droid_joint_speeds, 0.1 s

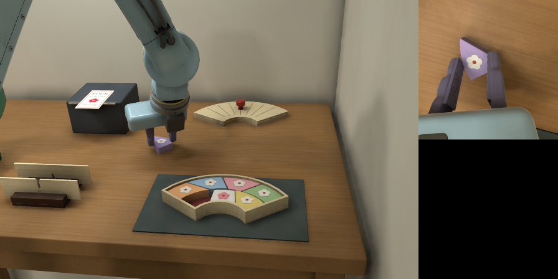R joints 7 41 -8 107 50 27 82, 614 -75 25, 35 18 -92, 46 -89 0, 31. Torso joints 515. Camera -90 -276 403, 87 15 -47, 15 -99 -5

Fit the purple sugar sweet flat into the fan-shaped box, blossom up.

[-0.08, -0.14, -0.16, 0.03, -0.14, 0.14, 0.17, 0.60, 0.000]
